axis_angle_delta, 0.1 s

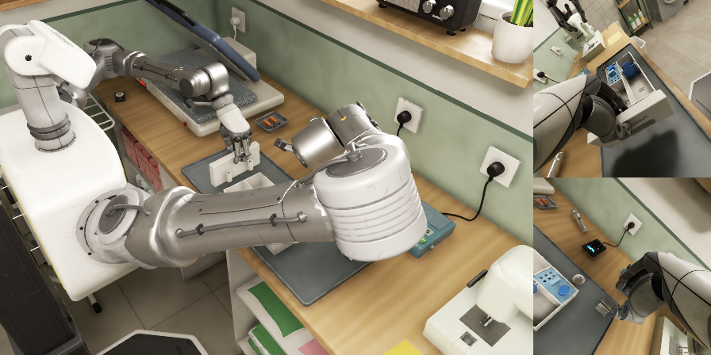R 525 -240 239, 0 1 -100, 98 18 0, 32, tips 15 27 134, 25 74 135, 7 75 135, -11 44 71. L 514 136 112, 0 0 -100, -5 100 0, 16, tips 16 -34 134, 26 -65 135, 7 -66 135, -11 -47 60. Camera -45 -727 938, 46 59 -66, 78 -62 -1

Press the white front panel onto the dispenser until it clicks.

right position: 0.0 0.0 0.0; gripper: 3.2; thumb: 0.0 -0.1 0.0; middle: 0.0 0.1 0.1; ring: 0.0 0.0 0.0
left position: -1.3 -2.1 -0.2; rotation: 0.01 0.02 -1.00 2.5; gripper: 0.1; thumb: 0.1 -1.9 -0.7; index: -0.3 1.0 -0.3; middle: -0.1 0.8 -0.3; ring: 0.0 0.1 0.0
